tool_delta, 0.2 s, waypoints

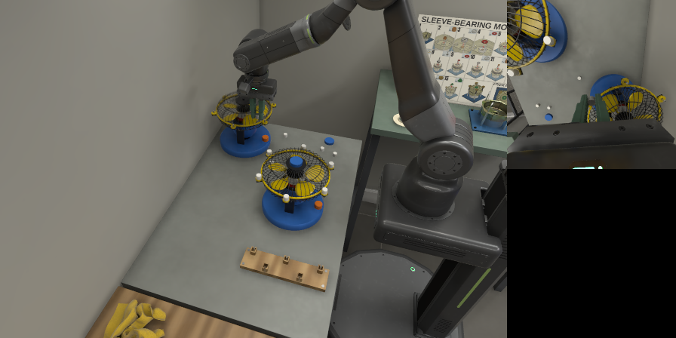R 1 659 933, 1 100 0, -95 0 31, 14. Base. Camera 862, -1 69 72, 100 2 0

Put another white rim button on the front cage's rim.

R510548501499500500486 B500500500
